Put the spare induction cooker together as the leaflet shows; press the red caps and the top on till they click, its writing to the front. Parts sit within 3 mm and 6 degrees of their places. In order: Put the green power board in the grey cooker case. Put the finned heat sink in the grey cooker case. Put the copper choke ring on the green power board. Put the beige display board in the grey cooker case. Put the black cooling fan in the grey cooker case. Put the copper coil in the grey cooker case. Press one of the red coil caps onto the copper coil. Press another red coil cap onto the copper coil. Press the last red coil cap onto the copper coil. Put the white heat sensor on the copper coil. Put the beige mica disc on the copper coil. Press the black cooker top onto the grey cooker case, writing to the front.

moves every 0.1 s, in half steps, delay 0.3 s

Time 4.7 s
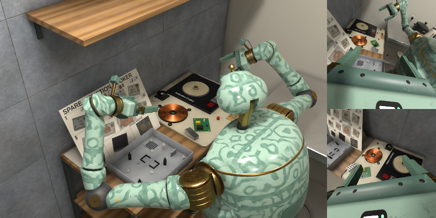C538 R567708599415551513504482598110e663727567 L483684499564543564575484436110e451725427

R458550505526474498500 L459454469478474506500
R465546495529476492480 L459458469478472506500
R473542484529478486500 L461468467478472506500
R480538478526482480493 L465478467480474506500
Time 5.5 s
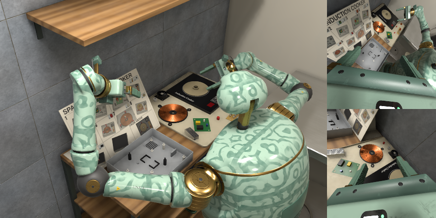C538 R550728601416554497467453581081e658722571 L466668486536568564593474475110e451694417

R493528466520482472500 L471528462482470503500
R495528466518482472493 L475538460482472503491
R495528468518480472500 L477548460482472503500
R495528468518478472493 L477556460484470505493
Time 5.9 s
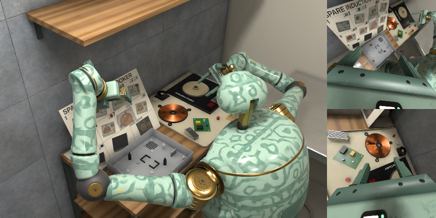C538 R548735595429570497446449567067e653722575 L459670478520578560597475500102e453690409

R495528468516478473500 L478566458484470505500
R493528468514476473493 L480574457484470503493
R493528468514476473500 L482582457484470503500
R495528468512476473494 L484588457486470505493
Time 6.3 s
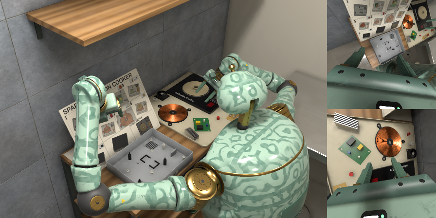C538 R547741588446584498427454551053e644724579 L453682470505585553595479525088e455693400

R497526466510476471500 L486590457488472505500
R495526466510474471500 L488590457488472505494
R495526468510474473500 L489592459488472505500
R495526468508474473500 L489590459488472505494
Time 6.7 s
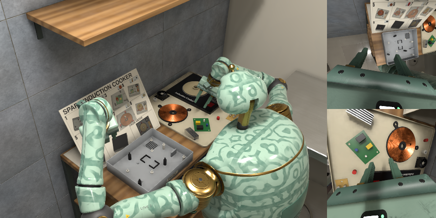C538 R546748581464593498411467533040e634724583 L449700460491590543587486547074e458700388

R495524468504474472500 L491588461491472507500
R496522470504476474500 L491582463493474507500
R498518476502480480500 L492564471494480504500
R499512484501486486500 L494542480496486504500
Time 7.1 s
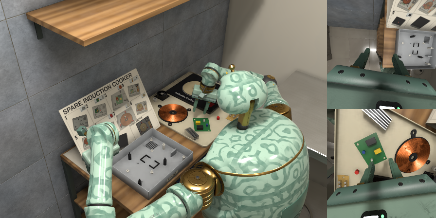C538 R544753574485599500402485513040e622722586 L446720452479593532575494566062e466705374

R499506492499492492500 L499520490
L502506496500498500497
R502498498500500500500 L502498498500500500500
hold
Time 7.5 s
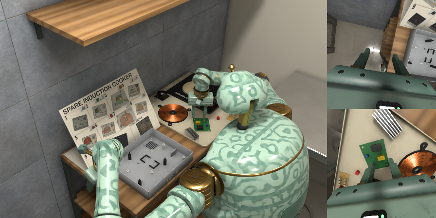C538 R544757570500600500400500500040e613719587 L445733446472593525565500576062e474705366

L500498500
R500500500
hold
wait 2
R500512498
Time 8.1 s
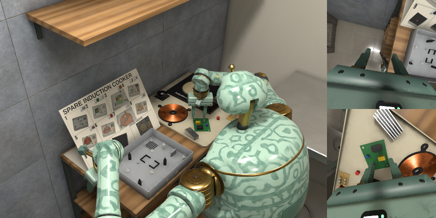C538 R544757570500600500400500499040e612719587 L445733446472593525565500576059e474705366

R500526498
R502530500500498500500
R502528500
R502526498
R500522498
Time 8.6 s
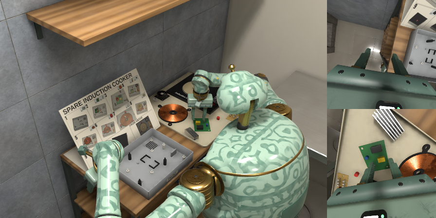C538 R544760570500600500400500499040e613721587 L445733446472593525565500576059e474705366

R500512500
hold
hold
hold
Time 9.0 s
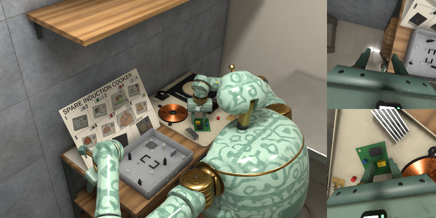C538 R544766570500600500400500498040e613723586 L445733446472593525565500576059e474705366

hold
R502500500500500500460
hold
hold
hold
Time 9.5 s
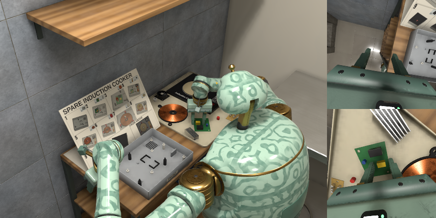C538 R544766570500600500400500498037e613724586 L445733446472593525565500576059e474705366

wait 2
R500478500
R500452498
R496424494500506500500
R487410485500514500500e470460504
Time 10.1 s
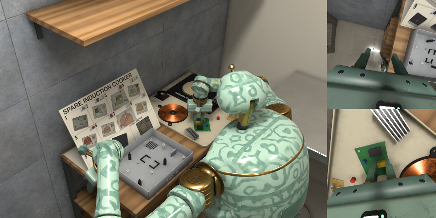C538 R544766570500600500400500498021e613724586 L445733446472593525565500576059e474705366

R471428466500530500500e448472500
R456460447500546500500e433480495
R449484438500554500500e429484492
R447494436500556500500e427494486
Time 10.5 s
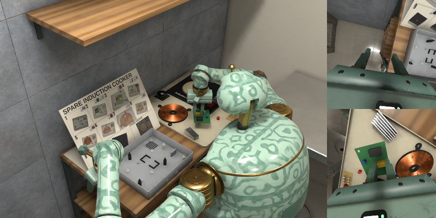C538 R542750567500600500400500506021e610717587 L445733446472593524565500576059e474705366

R449498436500556500500e426498482
R449500436500556500500e428496478
R447500436500556502500e430496476
R449498436500556502500e431496471
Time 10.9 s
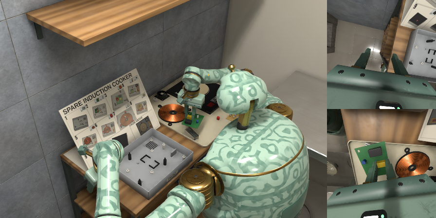C538 R530747554500600500411500545021e595713586 L444733446472593524565500576059e474705366

R449498436498558500500e431498467
R447498436498558500500e433496463
R449498436500556502500e434498459
R449498436500556502500e438494455
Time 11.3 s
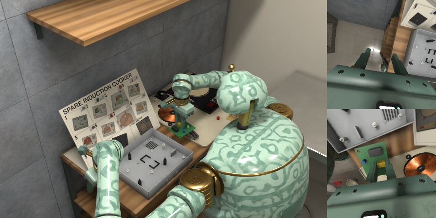C538 R519747540500600501437499578021e579712580 L445733446472593524565500576059e474705366

R449498438500556500500e440494453
R449498436500556500500e442498449
R447498436500556502500e445496446
R447498436500558502500e449496442
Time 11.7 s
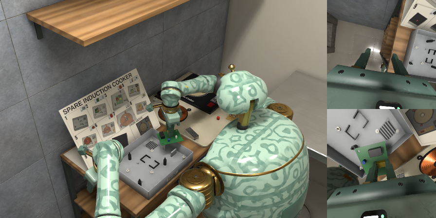C538 R509747528499600501470499595021e564711571 L444733446472593524565500576059e474705366

R449498436498558502500e451494440
R449498438498556502500e455490437
R447498438500556502500e458484433
R449500438500556500500e462490431
